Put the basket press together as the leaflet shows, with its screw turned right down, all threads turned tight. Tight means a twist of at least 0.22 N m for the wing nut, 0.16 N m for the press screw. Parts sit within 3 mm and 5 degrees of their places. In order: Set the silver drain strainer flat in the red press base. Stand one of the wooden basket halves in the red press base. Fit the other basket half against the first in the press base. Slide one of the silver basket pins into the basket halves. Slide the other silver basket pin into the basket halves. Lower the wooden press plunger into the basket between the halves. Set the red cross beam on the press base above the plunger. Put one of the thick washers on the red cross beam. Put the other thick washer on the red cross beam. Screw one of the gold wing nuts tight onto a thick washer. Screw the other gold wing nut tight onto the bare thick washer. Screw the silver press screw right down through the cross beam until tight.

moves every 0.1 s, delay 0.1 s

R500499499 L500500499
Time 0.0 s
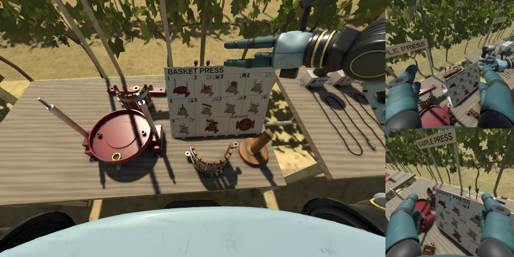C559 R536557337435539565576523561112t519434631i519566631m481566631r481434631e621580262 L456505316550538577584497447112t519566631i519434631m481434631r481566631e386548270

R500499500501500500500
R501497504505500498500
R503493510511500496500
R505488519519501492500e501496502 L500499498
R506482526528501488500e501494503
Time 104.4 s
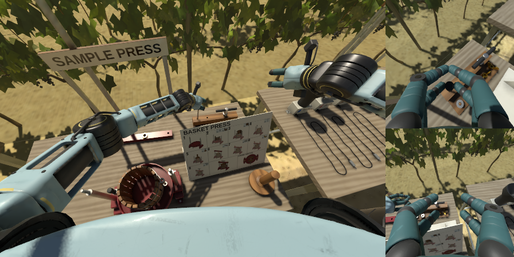C559 R578591352496564576600500505040t519472631i519528631m481528631r481472631e629554250 L512651379538571559584500446000t519504631i519492631m481485631r481515631e442588292

L499451500
L499446499
L500444499
L500452499
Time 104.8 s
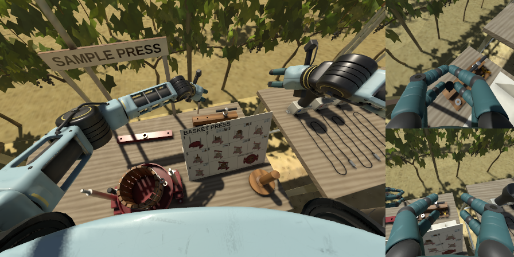C559 R579591352496564576600500505040t519472631i519528631m481528631r481472631e629554250 L512637379538571559584500446000t519504631i519492631m481485631r481515631e436582295

L499463499i500504498
L499479498
hold
L499497499t500498498
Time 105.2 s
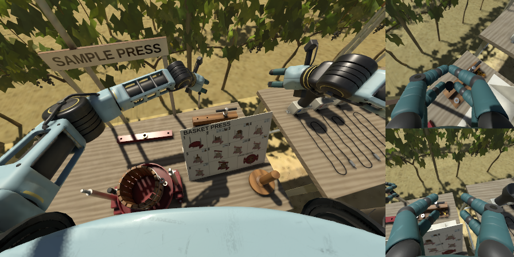C559 R579591352496564576600500505040t519472631i519528631m481528631r481472631e629554250 L512623379538571559584500446000t519504631i519491631m481485631r481515631e433577297

hold
Lt500498499
hold
B495504500
B486511501
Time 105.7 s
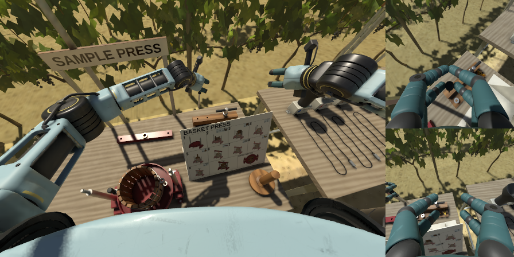C559 R579591352496564576600500505040t519472631i519528631m481528631r481472631e629554250 L512622379538571559584500446000t519505631i519492631m481485631r481515631e433576297

B475519501
B466526501
B458533501
B452537502
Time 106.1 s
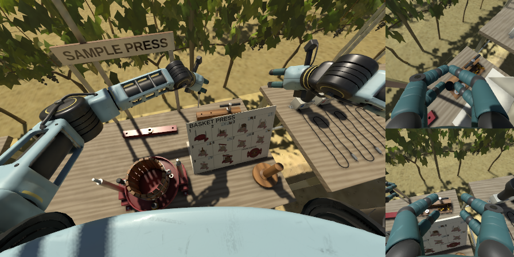C560 R578591351496565576600500505040t519472631i519528631m481528631r481472631e628554248 L512623378538571559584500446000t519505631i519492631m481485631r481515631e431576294

Lt500498499 B449540502
B448540502
B449539502
B452537502
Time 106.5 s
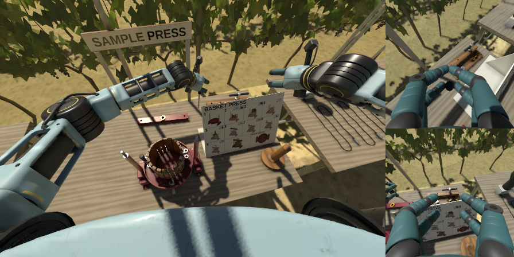C559 R579591352496564576600500505040t519472631i519528631m481528631r481472631e631554253 L513622379538571559584500446000t519505631i519492631m481485631r481515631e435576300

B458533502
B465527501
B474520501
Li500503498 B484513500
